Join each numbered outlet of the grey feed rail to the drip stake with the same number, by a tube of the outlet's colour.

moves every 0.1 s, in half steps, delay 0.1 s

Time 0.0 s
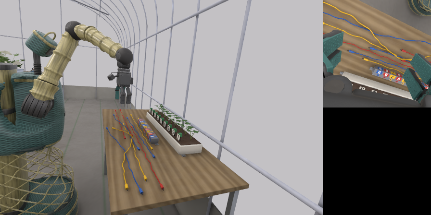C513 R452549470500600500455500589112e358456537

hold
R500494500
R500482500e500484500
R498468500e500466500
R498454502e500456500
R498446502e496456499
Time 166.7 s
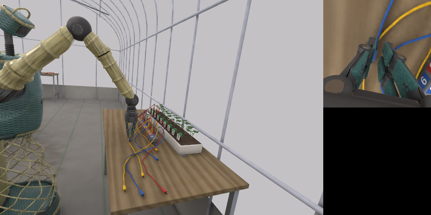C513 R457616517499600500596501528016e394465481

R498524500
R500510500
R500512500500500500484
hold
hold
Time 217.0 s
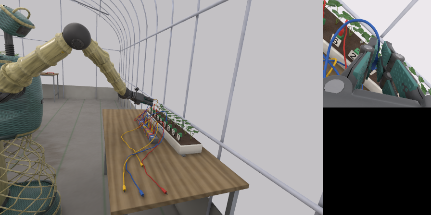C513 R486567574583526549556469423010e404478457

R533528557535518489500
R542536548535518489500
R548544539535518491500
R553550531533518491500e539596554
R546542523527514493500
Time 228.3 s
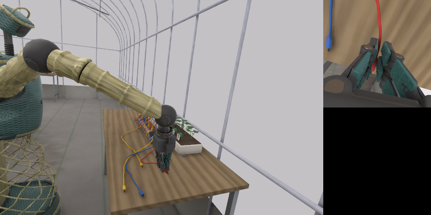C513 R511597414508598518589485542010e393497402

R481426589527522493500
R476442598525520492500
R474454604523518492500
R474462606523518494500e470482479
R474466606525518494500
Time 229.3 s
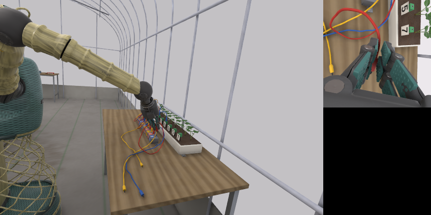C513 R498573467533580551593463497010e377480395

R473472608525520492500e491482505
R471476610525518492500e497482514
R473482608525518492500e502482520
R475486608525520492500e508484525
R475488610523520492500e515486532
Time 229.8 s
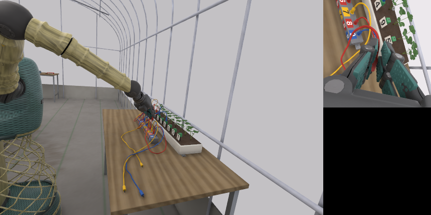C513 R491567496548565559588461472010e376474400

R473492610523518492500
R473494610525518492500
R475498610525520490500
R475502610523520490500
R475500610523518492500
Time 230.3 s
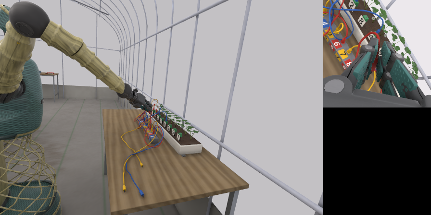C513 R484566525563548561577464448010e383470414

R475500610525518492500
R473500610525518492500
R475502608523520492500
R483504611525520490500e554524590
R493506610525520490500
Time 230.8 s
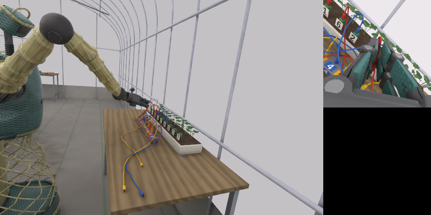C513 R478566554577530557564472428010e396474435

R521516596527522491500
R548524581529522491500
R575532558529522491500e561584576
R593536537527520491500e552586565
R599538514525520490500e546590547
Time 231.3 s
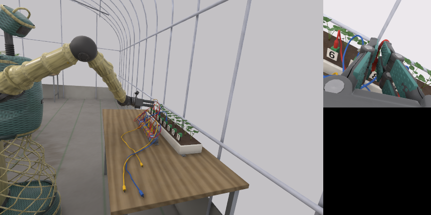C513 R492572573589511545546489412010e411492457

R595540493523520490500e539588534
R576534479519516492500
R550524477513510495500
R524510484
R507502493
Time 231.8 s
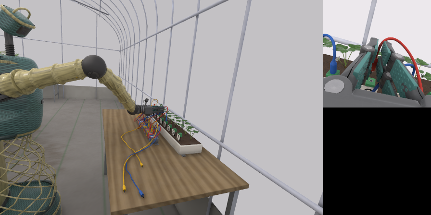C513 R509580570594500535535500406010e417507462

hold
hold
R500510496
R501518494
R500522496
R500516498
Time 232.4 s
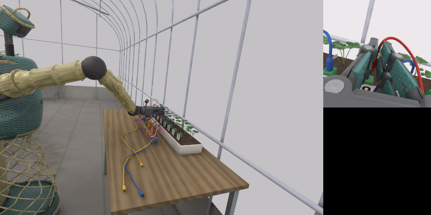C513 R509582569594501535535500406010e418509462

R500512500
R504510502
R504514502500500502500
R502518500
R502524498500500504500
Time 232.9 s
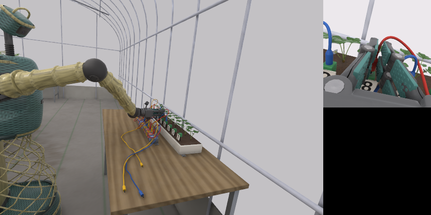C513 R510586570594501535535500406010e419511462

R502530500
R504536500497500506500
R504538500
R504532498
hold
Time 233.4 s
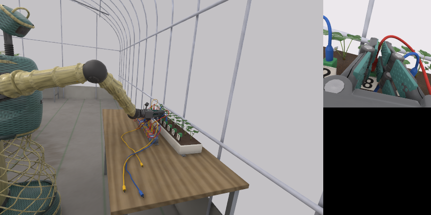C513 R510587570594501535535500406010e419513463

hold
hold
R504532500
R504526500
R502516500498502502500
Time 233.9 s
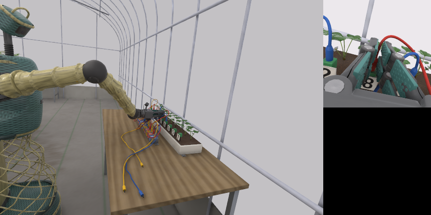C513 R510587570594501535535500406010e419513463

R502506498500500500500e499496506
R500498498500500498500
R500494498
R500492500500502498500
hold
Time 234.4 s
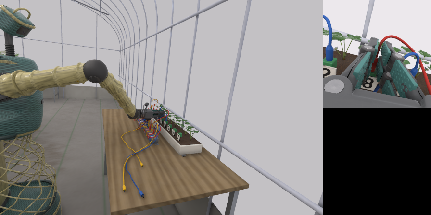C513 R509587570594501535535500406010e419512463

hold
R500492500500500498514
hold
hold
R500504500
R488500497
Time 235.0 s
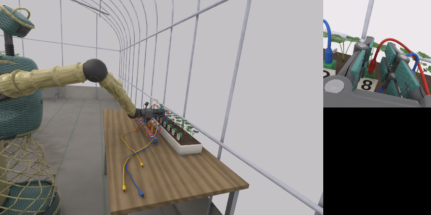C513 R510586569594500535535500406024e419511463

R469492489
R448474481496498502500
R432454475485494505503
R423440470477490508504
R419438464473488511500e449396443
